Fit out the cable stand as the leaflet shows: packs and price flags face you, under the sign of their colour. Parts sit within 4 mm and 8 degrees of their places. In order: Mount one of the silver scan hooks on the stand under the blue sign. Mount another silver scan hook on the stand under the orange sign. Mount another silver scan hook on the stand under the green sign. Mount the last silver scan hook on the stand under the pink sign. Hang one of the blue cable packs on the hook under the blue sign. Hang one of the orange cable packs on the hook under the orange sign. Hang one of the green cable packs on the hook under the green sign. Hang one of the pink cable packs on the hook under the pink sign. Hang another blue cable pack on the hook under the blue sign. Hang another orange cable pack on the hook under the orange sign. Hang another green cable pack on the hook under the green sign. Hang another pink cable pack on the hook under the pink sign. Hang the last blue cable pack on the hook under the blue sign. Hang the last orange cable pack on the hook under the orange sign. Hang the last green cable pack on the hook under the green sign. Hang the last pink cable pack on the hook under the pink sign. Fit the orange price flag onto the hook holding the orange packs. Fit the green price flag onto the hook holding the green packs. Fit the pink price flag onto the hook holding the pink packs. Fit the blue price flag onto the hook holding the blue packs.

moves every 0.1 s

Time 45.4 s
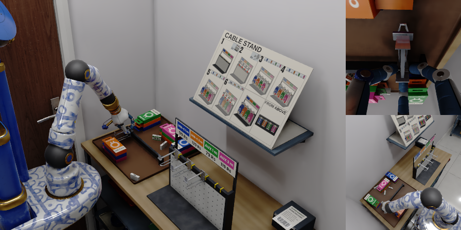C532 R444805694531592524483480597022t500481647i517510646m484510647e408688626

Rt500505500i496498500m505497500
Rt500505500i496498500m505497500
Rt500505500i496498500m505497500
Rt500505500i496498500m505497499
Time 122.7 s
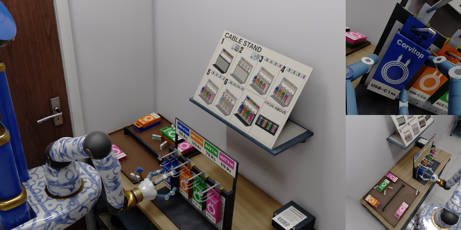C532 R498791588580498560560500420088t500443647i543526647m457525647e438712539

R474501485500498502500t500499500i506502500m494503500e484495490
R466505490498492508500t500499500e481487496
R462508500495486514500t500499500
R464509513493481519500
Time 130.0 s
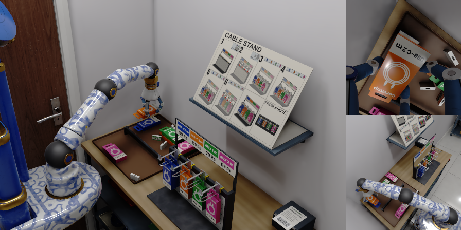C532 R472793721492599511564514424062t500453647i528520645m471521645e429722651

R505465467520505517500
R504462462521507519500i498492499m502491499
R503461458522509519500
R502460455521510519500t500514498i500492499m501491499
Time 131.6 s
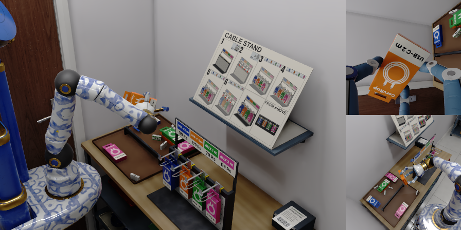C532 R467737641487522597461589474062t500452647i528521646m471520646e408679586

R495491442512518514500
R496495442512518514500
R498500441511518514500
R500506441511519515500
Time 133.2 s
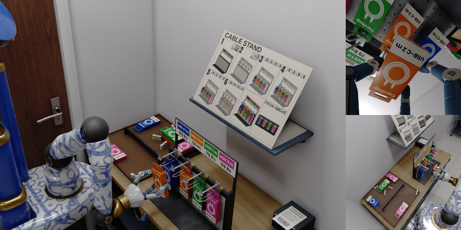C532 R487782568576497565436509576062t500453647i528521645m472521645e435703548

R527538497507508510500
R520525500505506507500
R509511500
R502503500
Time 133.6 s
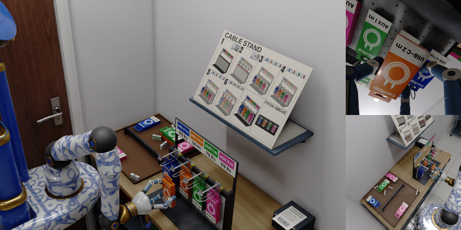C532 R494791567580499560440499580062t500453647i528521645m472521645e442711545

Rt500513498i498492499m502492499
hold
R502499502
R505499505
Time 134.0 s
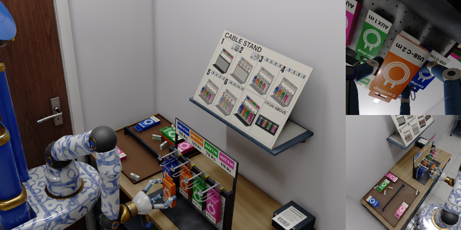C532 R495791568580499559441500580062t500453647i528521645m472521645e442711546

R507500507
R508500506
R507500505
R507499506
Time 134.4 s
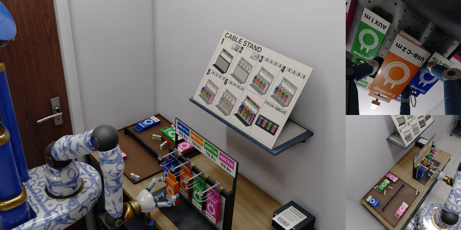C532 R498791570580499559441499580062t500453647i528521645m472521645e443711547

R510500507
R513502509
R514502511
R514500512
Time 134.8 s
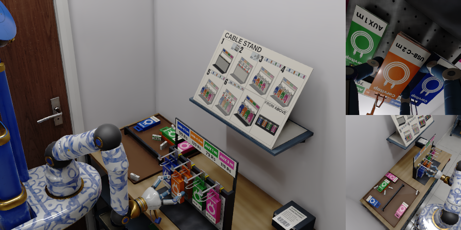C532 R504791575580499560440499580062t500453647i528521645m472521645e445711549

R512499509
R508500505
R504501502500500500500
R501501501
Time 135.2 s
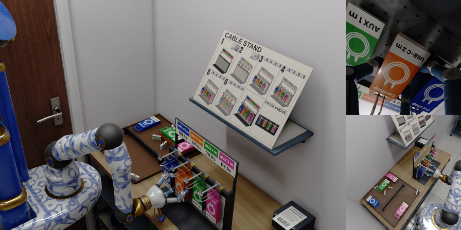C532 R507792577580499560440499580062t500453647i528521645m472521645e447712551

hold
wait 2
R500500500500499500500t500511498i498495499m502495499
Rt500504500i499497500m500497500
Rt500499500i501500500m499500500
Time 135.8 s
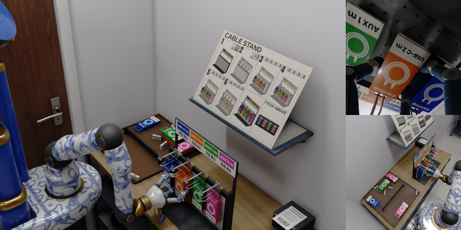C532 R507792577580499560440499580063t500453647i528522645m471522645e447712551

Rt500499500i501500500m499500500
Rt500499500i502501500m498501500
Rt500498500i503501500m497501500
Rt500496500i507503500m493503500
Rt500493500i514505501m486505501
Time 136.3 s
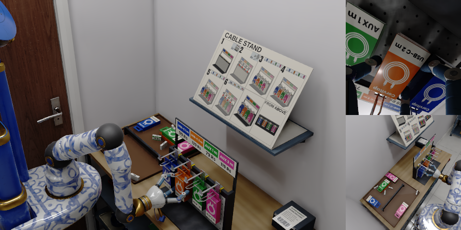C532 R507792577580499560440499580073t500448647i532524646m467524646e447712551

Rt500495500i513503501m488503501
Rt500499500
Rt500503500
R492500494t500505500i502499500m498499500
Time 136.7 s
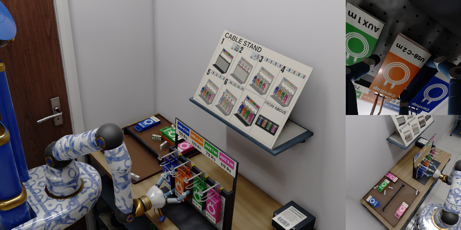C532 R506792577580499560440499580087t500446647i543526647m457526647e447712551

R480500486t500501500i503501500m496501500
R469501489496496502500t500497500i505502500m495502500
R461504499491490504500
R456506512486484507500
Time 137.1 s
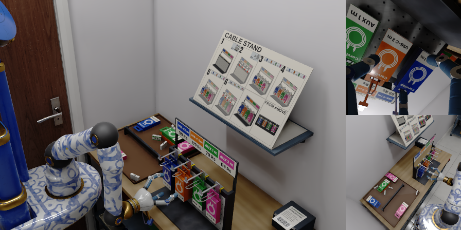C532 R491793574574509567433504574094t500445647i547528647m453528647e443709549

R455506524483479509500
R458505534481476510500
R462503539481475510500
R468499543481475510500
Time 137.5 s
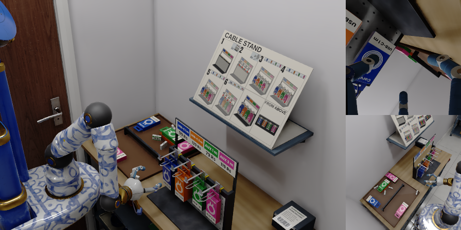C532 R473796590545537581411509545095t500444647i548528647m452528647e437697561

R474497548481475508500
R482496553482475506500
R489495556483476505500
R496494558484478502500
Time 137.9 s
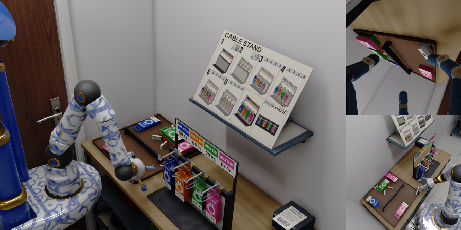C532 R465795613512561578401508508095t500444647i548528647m452528647e425685580

R502494560485480500500
R508496560486481499500
R513497559487482497500
R519497557488483495500
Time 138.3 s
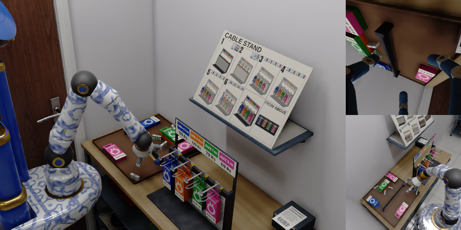C532 R468794638492577564403509477095t500444647i548528647m452528647e421683593

R524497555488484494500
R528498553488485493500
R530499552487486492500
R532500550485487492500
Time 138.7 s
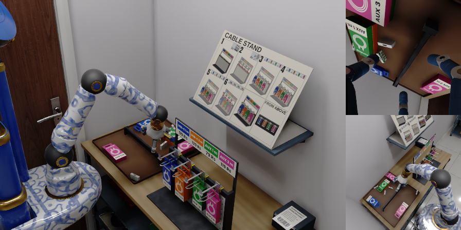C532 R480793661488588545412511453095t500444647i548528647m452528647e427688606

R533501549484489491500
R532504549481491491500
R531507548478492491500
R526510541478496491500
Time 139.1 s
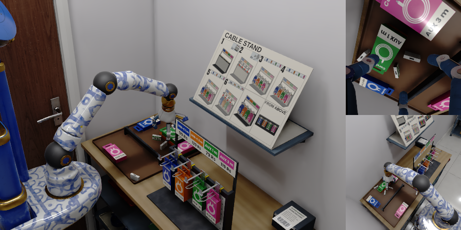C532 R494796682494599515421505438095t500444647i548528647m452528647e434701627

R518512531480501493500e494547559
R508508519487502495500e488537546
R502503509e492516520
R501501498499500499500
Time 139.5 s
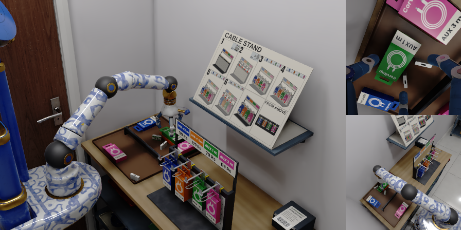C532 R498798688500600500421500439095t500444647i548528647m452528647e431716645

hold
hold
hold
hold
R501500499
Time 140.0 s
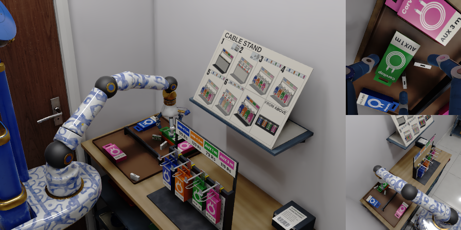C532 R498799688500600500421500439095t500444647i548528647m452528647e431715645

hold
hold
hold
R501512501
R502524503t500503500i498499500m502499500
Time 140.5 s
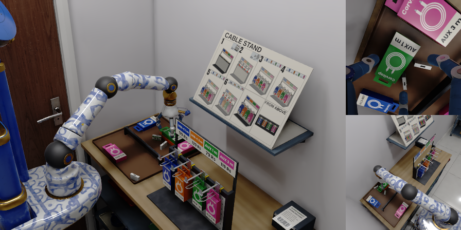C532 R498801688500600500421500439095t500444647i548528647m452528647e432716645

R502526503t500504500i496497500m504497500
R501520501t500502500i498499500m502499500
R500511500t500503500i496497500m504497500
R500504500t500500499i500501500m499500500
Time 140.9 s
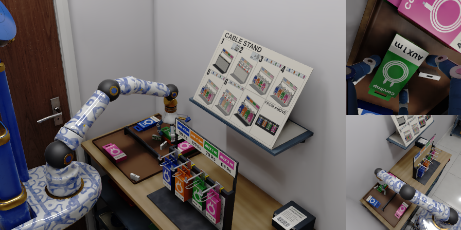C532 R499809689500600500421500439089t500447647i546526647m455526647e433720647

Rm499500500
Rt500502500i498499500m503499500
Rt500505500i496497500m505498500
hold
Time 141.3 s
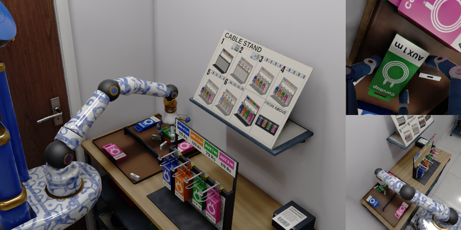C532 R498810689500600500421500439085t500449647i544525647m457525647e433720647

Rt500505500i496497500m504497500
Rt500501500i496498500m504498500
Rt500504500i495497500m505497500
Rt500509499i490494498m510494498
Rt500513498i487491497m513491497
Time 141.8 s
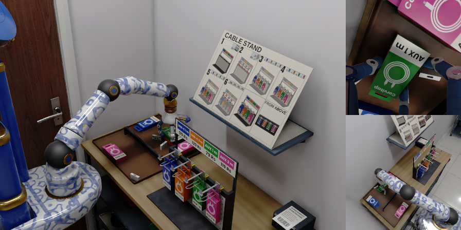C532 R498810689500600500421500439075t500452647i538523647m463523647e433720647

R500497500m510492497
R500486500t500517497i491491498m509490498
R500475500i496491499m505491499
R499472499t500515498i498490499m503490499
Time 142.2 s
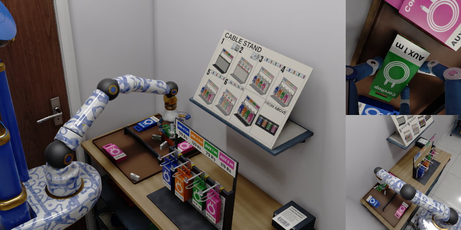C532 R499804689500600500421500439064t500453646i530521645m470521645e433718646

R499475499i499490499m502489499
R500484500
Ri500489499m501489499
hold
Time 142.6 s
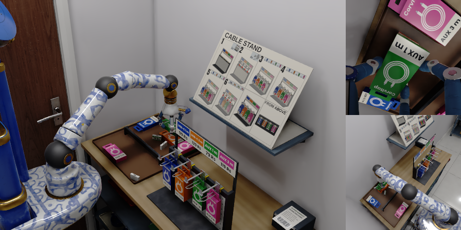C532 R498797689500600500421500439064t500453647i530520645m470521646e432716645

Ri501489499m500488498
hold
Ri501490499m499488498
hold
R500500501
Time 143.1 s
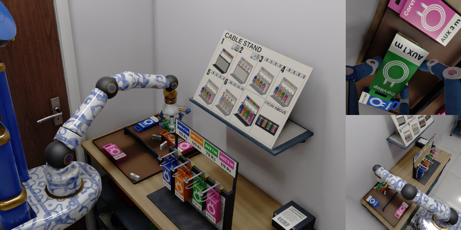C532 R498797689500600500421500439064t500452647i531519645m470520645e432716645

hold
hold
hold
R499501496510500494500
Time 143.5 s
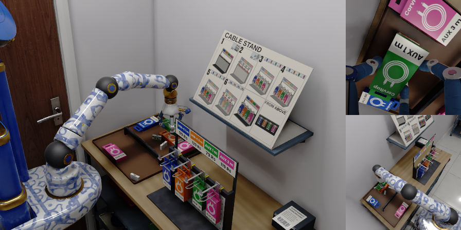C532 R499798689501600502421502439064t500452647i531519645m470520645e432716645

R499502492519501488500
R497498489523502485500
R496497489523504484500
R494490486522506486500
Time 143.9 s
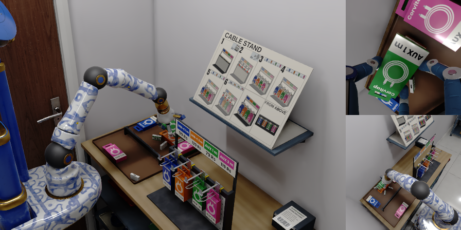C532 R498797685523591534423538450064t500452647i531519645m470519645e424698633

R491481482520507488500
R488470475518507493500
R486461469517506498500
R485456466517504503500
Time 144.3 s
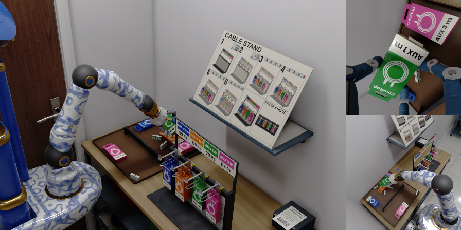C532 R493783674536577553422556471064t500452647i531519645m470519645e418684609

R485455466517502506500
R485455465517500508500
R486455463517500508500
R487457460517500507500t500517497m499490499
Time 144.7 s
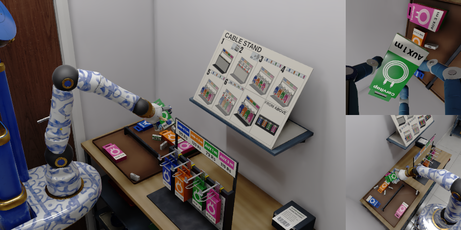C532 R486763659530564570417554487064t500452647i531519645m470519645e404678594

R487459459517500506500
R487461457517500505500
R487463455516500505500
R489466452516501505500
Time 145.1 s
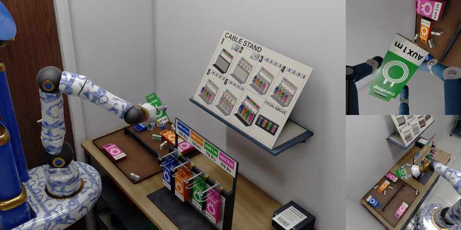C532 R481746640529547583413550502064t500452647i531519645m470520645e393676587

R491471449516503504500
R493475446515504503500
R494479445514504503500
R498484444512505502500
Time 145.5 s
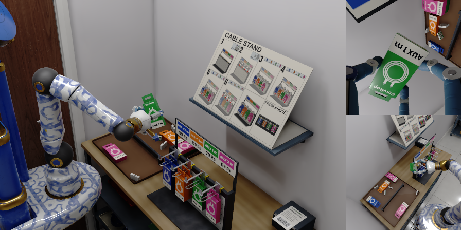C532 R478735617534529589413545519064t500452647i531519645m470520645e389676585

R502490443511507502500
R506496442510508502500
R508500442508509502500
R510506442508509503500
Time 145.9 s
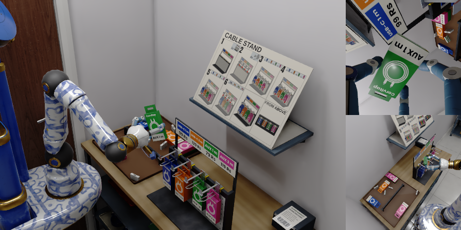C532 R481733592546518587416539537064t500452647i531519645m470520645e398677582

R510511443508510503500
R511518445508510503500
R511524448508510503500
R512531452508511504500
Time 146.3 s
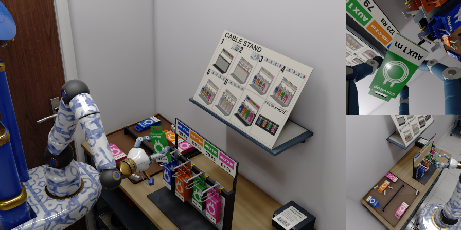C532 R487742568559511580421531554064t500452647i531519645m470520645e416682574

R512536456508511504500e535523468
R512542461508510504500e526524460
R512548466509510505500e520527457
R514551474509510505500e522530462
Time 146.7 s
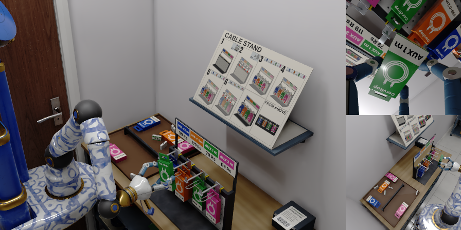C532 R493761552570505571430518569064t500452647i531519645m470520645e429693558

R516553481509509505500e520532464
R519554490509509505500e520535469
R521553497509508504500
R522546504508506504500
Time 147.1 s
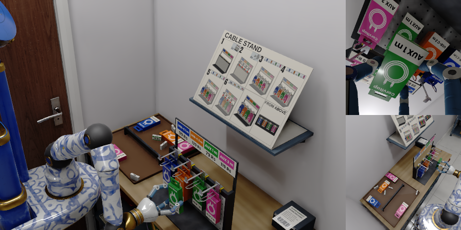C532 R501783549578500562438504578064t500452647i531519645m470520645e438708545

R520538507506505504500
R512522506503503502500
hold
hold
